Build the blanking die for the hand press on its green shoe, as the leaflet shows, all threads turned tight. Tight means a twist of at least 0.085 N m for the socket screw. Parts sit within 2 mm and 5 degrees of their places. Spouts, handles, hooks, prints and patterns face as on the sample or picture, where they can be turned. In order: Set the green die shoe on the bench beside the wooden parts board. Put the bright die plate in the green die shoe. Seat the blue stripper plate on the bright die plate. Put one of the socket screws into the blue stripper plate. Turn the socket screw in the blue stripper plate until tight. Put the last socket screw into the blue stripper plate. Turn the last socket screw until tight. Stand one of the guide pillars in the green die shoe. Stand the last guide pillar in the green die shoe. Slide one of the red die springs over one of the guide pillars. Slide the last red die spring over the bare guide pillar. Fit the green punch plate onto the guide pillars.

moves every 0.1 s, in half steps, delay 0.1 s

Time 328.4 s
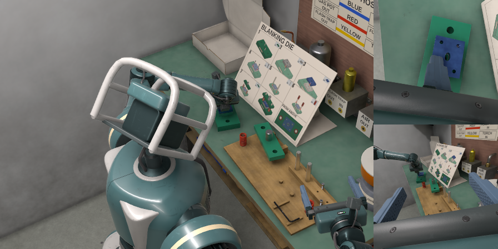C542 R566733445492507599599490509110e530792382 L504801607485582555598506518000e439738575

L492542503494500504500
L490548502
L490552502
L490554502493500506500
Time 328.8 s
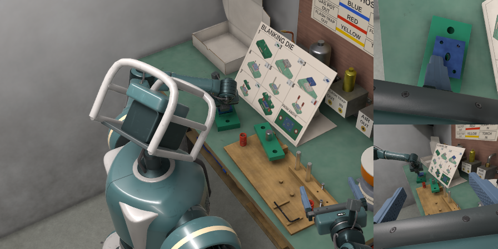C542 R565733445492507599599490509110e530792382 L504801608485582555598505518000e439738575

L490550502
hold
hold
L497522501502500510500
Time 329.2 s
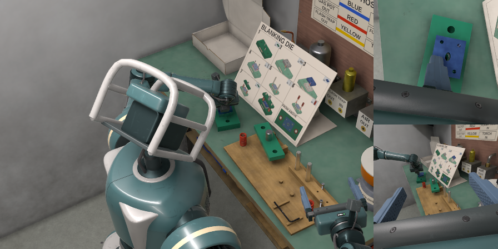C542 R565733445492507599599490509110e530792382 L504802607485582555598506518000e439739575

L503498499513498514500
L503488499
L506482502502500501500
L511484515492502492500
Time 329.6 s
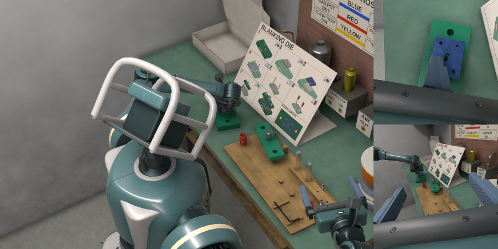C542 R566733446492507599599490509110e530792382 L504800607480577560598510519000e442740575

L518492529486502487500
L523496542
L527498548497500497500
L524502541
